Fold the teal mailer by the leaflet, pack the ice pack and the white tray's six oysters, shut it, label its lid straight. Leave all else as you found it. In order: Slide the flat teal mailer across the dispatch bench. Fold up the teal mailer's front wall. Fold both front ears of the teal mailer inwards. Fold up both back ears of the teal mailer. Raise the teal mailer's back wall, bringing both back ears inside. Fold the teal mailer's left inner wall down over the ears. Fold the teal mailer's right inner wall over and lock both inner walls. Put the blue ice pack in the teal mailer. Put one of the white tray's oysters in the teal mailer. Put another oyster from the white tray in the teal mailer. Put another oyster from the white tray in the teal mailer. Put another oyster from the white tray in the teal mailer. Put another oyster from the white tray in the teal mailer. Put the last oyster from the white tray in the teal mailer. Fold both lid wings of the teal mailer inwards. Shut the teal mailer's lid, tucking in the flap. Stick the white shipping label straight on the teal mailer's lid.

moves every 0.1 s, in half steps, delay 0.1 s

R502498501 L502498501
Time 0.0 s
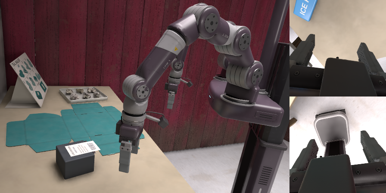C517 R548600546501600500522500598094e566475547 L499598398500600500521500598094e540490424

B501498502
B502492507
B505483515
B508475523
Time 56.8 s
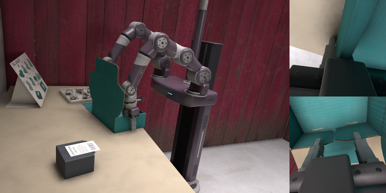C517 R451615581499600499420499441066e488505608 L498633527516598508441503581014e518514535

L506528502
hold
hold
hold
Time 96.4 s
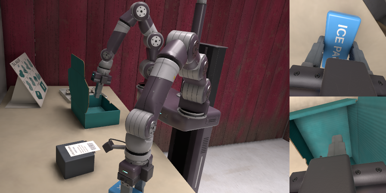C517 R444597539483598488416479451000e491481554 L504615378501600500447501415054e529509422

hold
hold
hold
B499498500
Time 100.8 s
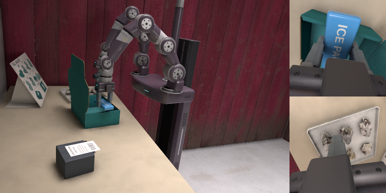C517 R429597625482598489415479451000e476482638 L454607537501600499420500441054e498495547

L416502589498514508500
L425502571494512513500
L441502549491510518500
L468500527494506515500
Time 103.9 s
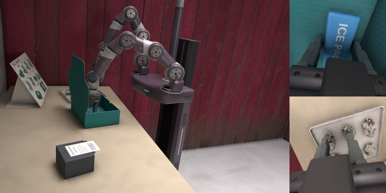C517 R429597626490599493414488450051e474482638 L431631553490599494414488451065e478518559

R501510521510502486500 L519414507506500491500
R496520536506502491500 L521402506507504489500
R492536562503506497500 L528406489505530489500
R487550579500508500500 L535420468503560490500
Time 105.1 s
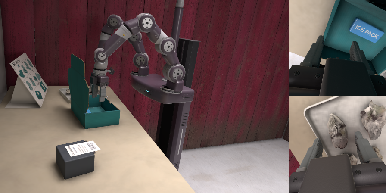C517 R427621645500600499410500456072e449497645 L450597529499600500437499577057e499494547

L538476434487600501500
L538476434485598502485
L536476435484596504500
L536476435482596504484
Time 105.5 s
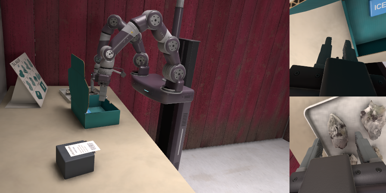C517 R427621645500600499410500455072e450497645 L457592515495600494506506600027e507490543

L536476435482596504500
L536474435484596504489
L532476442484586504500
L527482453487570503500
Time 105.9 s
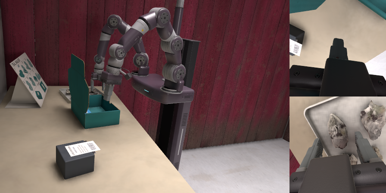C517 R427621645500600499410500455072e449497645 L465587502485598490569517570000e516486540

L515488473491542502500
L506494491496516499500
L502498501
L500498500500500500500
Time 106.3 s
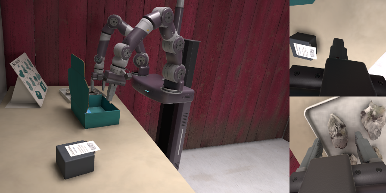C517 R427621645500600500410500455072e449497645 L467585497482598490585521549000e520485538

hold
hold
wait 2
R500498500
hold
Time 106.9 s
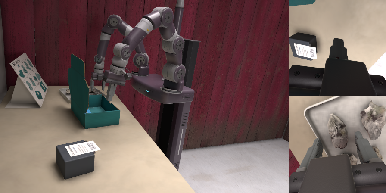C517 R427621645500600500410500455072e450497645 L467585497482598490585521549000e519485538

R501498498
hold
hold
hold
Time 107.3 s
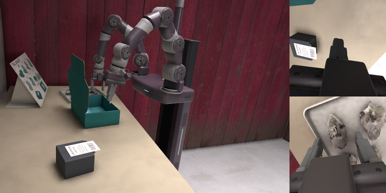C517 R426621645500600500410500455072e449497644 L467585497482598490585521549000e519485538

R503522505500494500494
R502544509502490501500
R500550506 L501500502
R501542502
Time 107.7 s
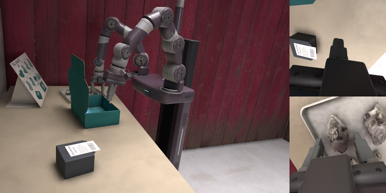C517 R426627646500600500412500452066e446501645 L467585497482598490585521549000e519485538

R504524501
hold
hold
R502498501500500500492
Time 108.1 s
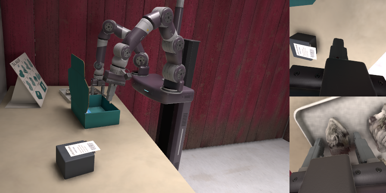C517 R427632646500600500413500452066e442506645 L467585497482598490585521549000e519485538

hold
R500498500500500500492
R502498499500500500492
R502498499500500500492
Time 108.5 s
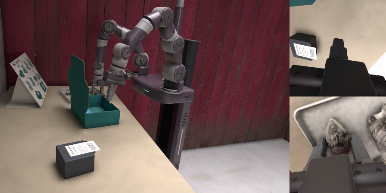C517 R426632646500600500413500452050e442506645 L467585497482598490585521549000e519485538

R502498501500500500492
R502498501500500500492
hold
R502498501500500500492
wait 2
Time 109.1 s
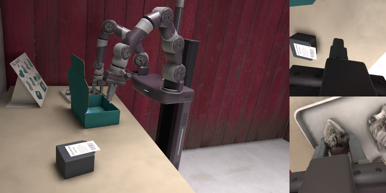C517 R427632646500600500412501452045e442506645 L467585497482598490585521549000e519485538

R502468501
R502436499
R506416485
R514412464
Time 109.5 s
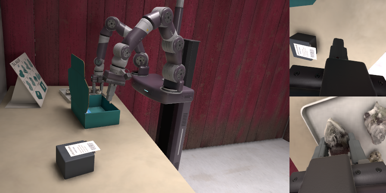C517 R427623646500600501413500452045e446501645 L467585497482598490585521549000e519485538

R523430428498498499500 L502498499
R533458393
R537472375
R540476372
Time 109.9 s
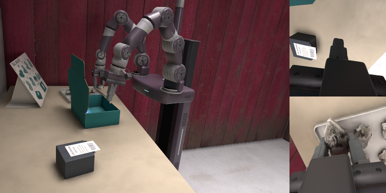C517 R432610628500600501413500451045e459490635 L467585497482598490585521549000e519485538

R542478373
R541482370
R543486371
R542490373496498499500
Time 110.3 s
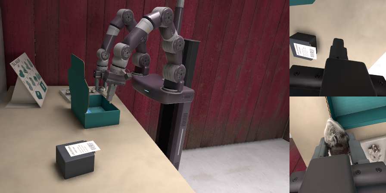C517 R440606600499600502413500451045e468488621 L467585497482598490585521549000e519485538

R542496373
R542500373
R542502373
R541506378
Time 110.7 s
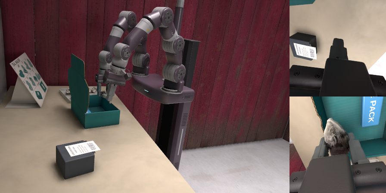C517 R449606572499600501413500450045e473491607 L467585497482598490585521549000e519485538

R533508399
R526506424
R515502460
R506500487
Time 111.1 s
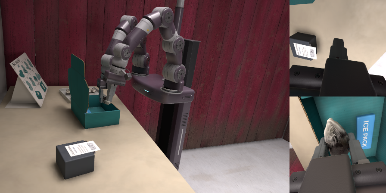C517 R455607553500600501413500450045e476498595 L467585497482598490585521549000e519485538

hold
hold
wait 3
R499498504
hold
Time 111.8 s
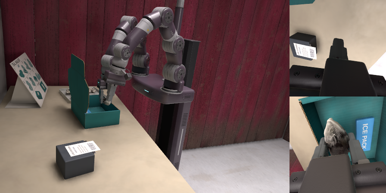C517 R455608552500600500413500450045e476498594 L467585497482598490585521549000e519485538

hold
hold
R502520501
R502544501
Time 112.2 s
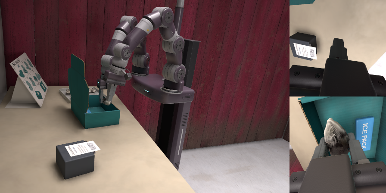C517 R455608552500600500413500450045e476498594 L467585497482598490585521549000e519485538

R500562500
R498568499
R500560500
R500548500
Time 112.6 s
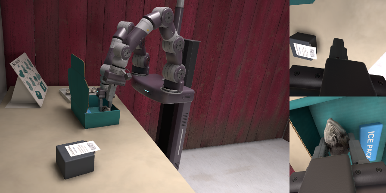C517 R455622552500600501413500450045e473506588 L467585497482598490585521549000e519485538

R501538502
R501530504
R501516502
hold
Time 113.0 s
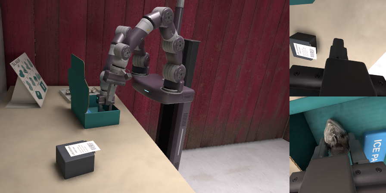C517 R455631552500600500413500450045e471513584 L467585497482598490585521549000e520485538

hold
R499498502
R499498502498500499511
hold
R501498502500500500500
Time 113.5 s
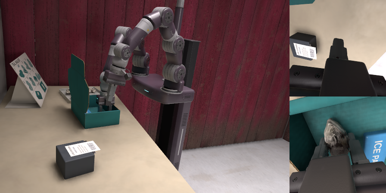C517 R455631552500600500413500450046e471513584 L467585497482598490585521549000e520485538

hold
R501494502
R501468502
R503438503
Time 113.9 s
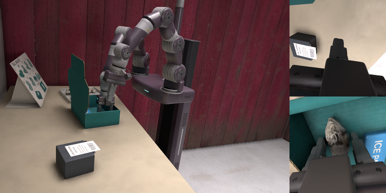C517 R455630552500600500413500450056e471513584 L467585497482598490585521549000e519485538

R505414505
R503404511500504500515
R491420541501524498500
R476448574501550498516
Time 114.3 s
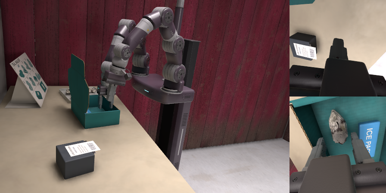C517 R456614553500600499413499451056e475501592 L467585497482598490585521549000e520485538

R465476600501570498500
R458494619500582500500
R456504627502588501500
R456506627502590499500
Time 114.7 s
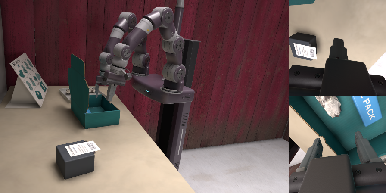C517 R449607572500600498400500497072e473492606 L467585497482598490585521549000e519485538

R456506627502590499500
R455506629502590501500e466488559 Le500502500
R455504629502590501500e481492532 Le497496497
R457504629502588499500
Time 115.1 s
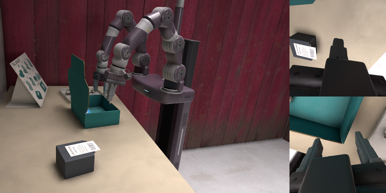C517 R439608599500600498420501560072e466489619 L467585497482598490585521549000e520485538

R457506631502590499500
R457506629502590501500
R456504627504590501500
R456504627504588501500
